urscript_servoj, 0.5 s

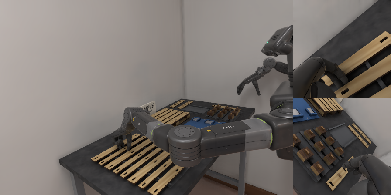R joints 113 110 -78 122 102 -76 -4, 338 -450 128, 0 0 -100, 95 30 0, 96, tips 15 -12 123, 21 106 124, 4 106 125, -13 107 122, -28 104 102. L joints 96 52 -83 71 73 -58 24, 677 371 24, 0 0 -100, -100 -1 0, 29, tips 15 -25 124, 24 -69 125, 6 -68 125, -10 -40 66, -21 -39 60. Torso joints 171. Base. Camera 14 907 502, 65 -71 -27, -75 -66 -8
servoj([1.9721, 1.9251, -1.3568, 2.1231, 1.7861, -1.3253, -0.0781]) # right
rq_move(0) # right
set_thumb([0.015, -0.012, 0.123]) # right
set_index([0.021, 0.106, 0.124]) # right
set_middle([0.004, 0.106, 0.125]) # right
set_ring([-0.013, 0.107, 0.122]) # right
set_little([-0.028, 0.104, 0.102]) # right
servoj([1.6772, 0.9027, -1.4512, 1.2454, 1.2658, -1.0054, 0.4114]) # left
rq_move(178) # left
set_thumb([0.015, -0.025, 0.124]) # left
set_index([0.024, -0.069, 0.125]) # left
set_middle([0.006, -0.068, 0.125]) # left
set_ring([-0.010, -0.040, 0.066]) # left
set_little([-0.021, -0.039, 0.060]) # left
set_torso([0.171])
set_base([0.000, 0.000, 0.0000])

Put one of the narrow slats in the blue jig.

servoj([1.6738, 0.9014, -1.4515, 1.2432, 1.2658, -1.0033, 0.4107]) # left
rq_move(179) # left
set_thumb([0.015, -0.027, 0.125]) # left
set_index([0.024, -0.067, 0.125]) # left
set_middle([0.007, -0.068, 0.126]) # left
set_ring([-0.010, -0.040, 0.067]) # left
set_little([-0.021, -0.039, 0.059]) # left
set_base([0.000, 0.000, 0.0001])
